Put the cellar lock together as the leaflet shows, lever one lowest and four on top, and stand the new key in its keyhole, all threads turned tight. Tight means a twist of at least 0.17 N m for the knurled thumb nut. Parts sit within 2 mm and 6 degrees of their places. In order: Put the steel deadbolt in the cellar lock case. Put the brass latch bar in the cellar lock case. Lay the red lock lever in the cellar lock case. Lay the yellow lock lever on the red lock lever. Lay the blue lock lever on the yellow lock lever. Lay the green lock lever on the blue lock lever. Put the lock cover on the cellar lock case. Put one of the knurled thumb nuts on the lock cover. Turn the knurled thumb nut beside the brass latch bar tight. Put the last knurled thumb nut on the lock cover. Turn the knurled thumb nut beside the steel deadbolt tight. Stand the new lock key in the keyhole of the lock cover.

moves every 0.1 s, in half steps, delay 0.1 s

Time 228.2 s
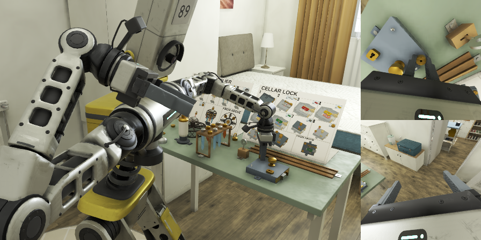C521 R505543372589542483492478403110e439573334 L589657546500600500512500599024e528582578

hold
hold
L498502497498498501510
hold
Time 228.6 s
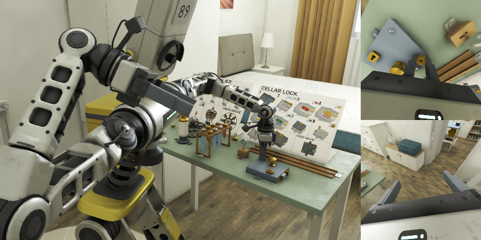C521 R505543372589542483492478403110e439573334 L589657546500600500514500599024e528582578

hold
L500500500500500500500
L500500500500492500500
L500500500500450500500
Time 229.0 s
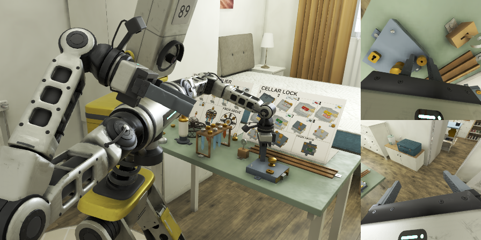C521 R505543372589542483492478403110e439573334 L589657545500600500514500599034e528582578

L500500500500406500500
L500500500500388500500
L500500500500384500500
L500500500500382500500
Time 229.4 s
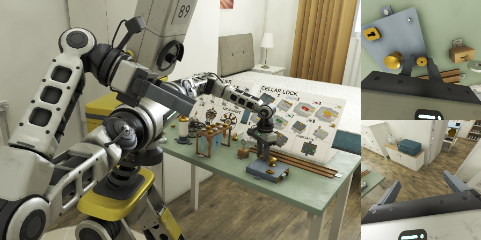C521 R505543372589542483492478403110e439573334 L589657545500600500456500590034e528582578

L500500500500382500500
L500500500500384500500
L500500500500384500500
L500500500500382500500
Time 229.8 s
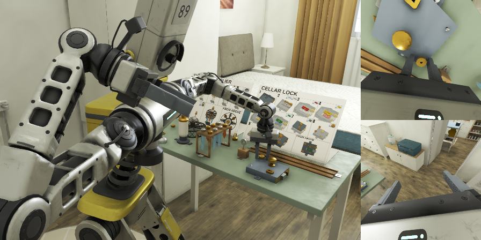C521 R505543372589542483492478403110e439573334 L589657545500600500402500521034e528582578

L500500500500382500500
L500500500500384500500
L500500500500384500500
L500500500502382499500
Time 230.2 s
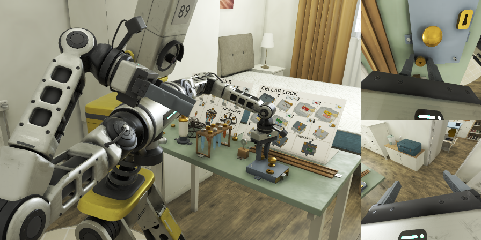C521 R505543372589542483492478403110e439573334 L589657545500600500422500437034e528582578

L500500500502382499500
L500500500500384500500
L500500500500384500500e504494499
L500500500500382500500
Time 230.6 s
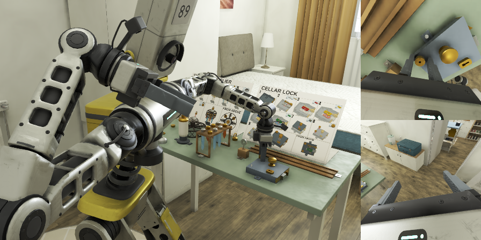C521 R505543372589542483492478403110e439573334 L589657545500600500501500400034e528582578

L503498501500382500500
L498500501500384500500
L500500500500384500500
L500500500500384500500
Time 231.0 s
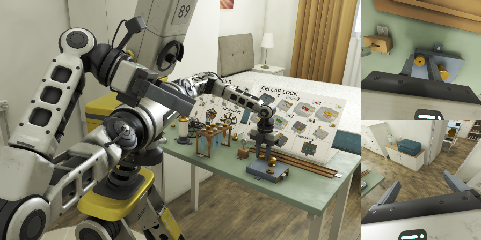C521 R505543372589542483492478403110e439573334 L589657545500600500579500438034e528581578

L500502500500382500500
L500500500500382500500
L500500500500392500480
L500500500500434500500
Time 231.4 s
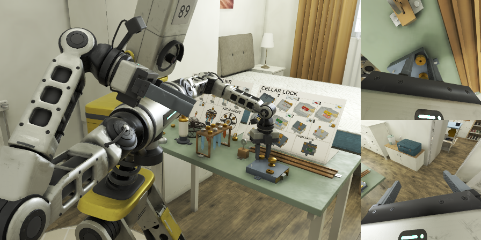C521 R505543372589542483492478403110e439573334 L589657545500600500597500523034e528581578

L500500500500476500500
hold
L500500500500510500500
L500500500500552500500
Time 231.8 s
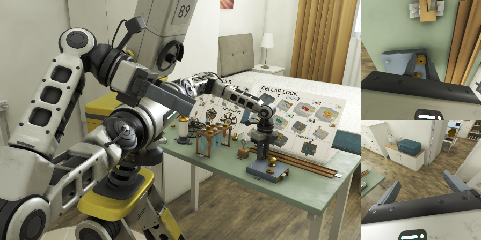C521 R505543372589542483492478403110e439573334 L589657545500600500586500552024e528582578

L500500500500594500500
L500500500500612500500
L503500501500616500500
L503500501500618500500
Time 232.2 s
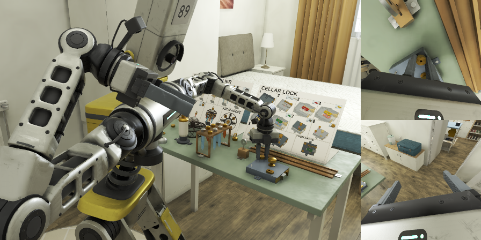C521 R505543372589542483492478403110e439573334 L588657545500600500600500494024e528581578

L503500501500618500500
L504500499500616500500
L504500499500616500500
L506500498499618498500
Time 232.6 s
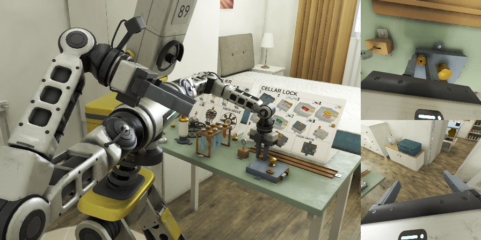C521 R505543372589542483492478403110e439573334 L588657546500600501558501418024e528581578

L506500498499618498500
L506500498499616498500
L507500496497616499500
L507500496497618499500
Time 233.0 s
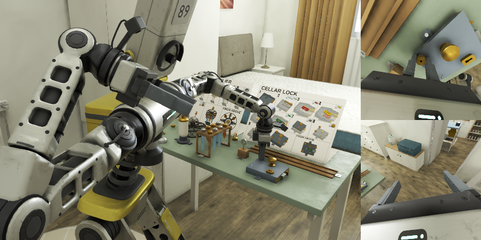C521 R505543372589542483492478403110e439573334 L588657546500600501472501404024e528581578

L506500494497618499500
L506500494497618499500
L505500492497618499500
L505500492497616499500
